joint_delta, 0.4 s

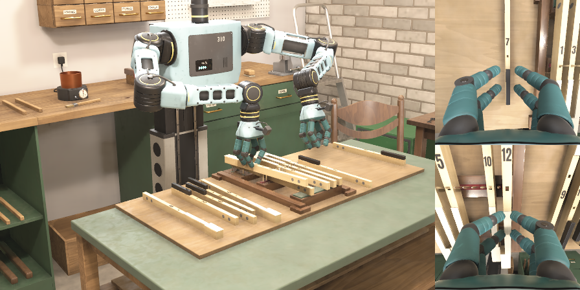R joints 67 35 -83 105 -113 89 -21, 437 -100 93, 5 -3 -100, 0 -100 3, 5, tips 19 -11 130, 19 11 131, -19 11 130, -19 -11 130. L joints 74 55 -93 118 -123 70 -20, 471 173 106, 33 -6 -94, 0 -100 6, 22, tips 19 19 131, 19 -19 131, -19 -19 132, -19 19 131. Torso joints 766. Base. Camera 1696 -1213 652, -76 59 -29, 62 78 -2

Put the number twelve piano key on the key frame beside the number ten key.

R491497493492489488498495t500521488i500462472m500464474r500536475 L500500500500500500500501t500500501i500500500m500500500r500500500 B500500500
